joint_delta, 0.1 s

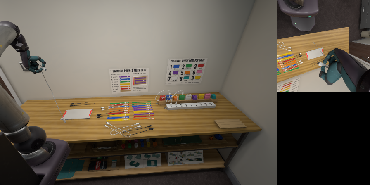R joints 27 -6 46 81 -2 88 -115, 426 97 541, 62 -44 -65, -37 57 -74, 2, tips 18 35 106, 18 58 108, 6 45 63, -10 42 56, -22 42 51. Torso joints 721. Base. Camera -326 -500 823, 85 1 -52, 1 -100 0

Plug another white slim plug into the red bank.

R500500500500501500499498t502518489i504482488m500500500r500500500l501500500 B503454499
